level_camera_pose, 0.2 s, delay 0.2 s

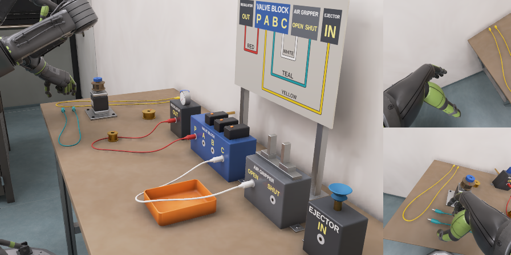R -490 426 1473, -12 91 40, 97 1 26, 47, tips 14 5 123, 15 89 123, 6 44 74, -10 40 66, -21 39 59. L -593 222 1785, 0 100 0, -82 0 -57, 96, tips 15 12 123, 21 -106 124, 4 -106 125, -13 -107 122, -28 -104 102. Base. Camera 508, 0 36 93, 100 0 0
R378606618488591540597501526047t500500500i500500500m500500500r500500500l500500500 L352555696500600500418500443096t500500500i500500500m500500500r500500500l500500500 B500500500

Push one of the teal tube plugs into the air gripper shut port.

R377615619486591539595501532047m500500499l501500499
